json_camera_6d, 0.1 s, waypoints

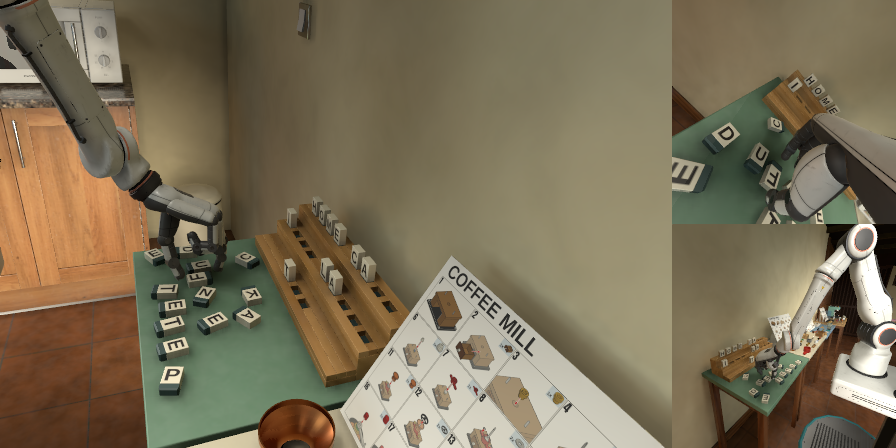R -287 89 1049, 5 96 28, 90 -16 40, 36, tips 21 27 177, 22 106 178, 9 62 105, -14 57 94, -30 55 85. Base. Camera 620, 8 -89 -46
{"arm": {"position": [-0.287, 0.089, 1.049], "rotation": [-0.429, -0.236, 0.872, 0.902, -0.161, 0.401], "gripper": 0.036, "thumb": [0.021, 0.027, 0.177], "index": [0.022, 0.106, 0.178], "middle": [0.009, 0.062, 0.105], "ring": [-0.014, 0.057, 0.094], "little": [-0.030, 0.055, 0.085]}, "base": [0.000, 0.000, 0.000]}

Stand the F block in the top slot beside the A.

{"arm": {"position": [-0.288, 0.101, 1.055], "rotation": [-0.429, -0.239, 0.871, 0.902, -0.163, 0.400], "gripper": 0.037, "thumb": [0.021, 0.027, 0.177], "index": [0.021, 0.106, 0.178], "middle": [0.009, 0.062, 0.105], "ring": [-0.014, 0.058, 0.093], "little": [-0.029, 0.055, 0.085]}, "base": [0.000, 0.000, 0.001]}
